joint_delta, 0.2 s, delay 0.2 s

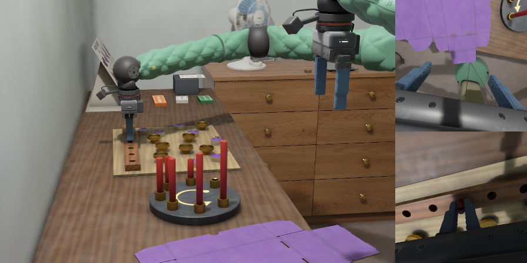R joints 90 46 -96 77 -89 83 -153, 925 -387 50, 0 0 -100, 7 -100 0, 14. L joints 109 67 -82 133 113 -103 68, 518 292 324, 0 0 -100, 0 -100 0, 110. Torso joints 574. Base. Camera 843 1270 548, -8 -96 -28, -100 8 0

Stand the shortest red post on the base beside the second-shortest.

R519503510505507526502493 B500500500
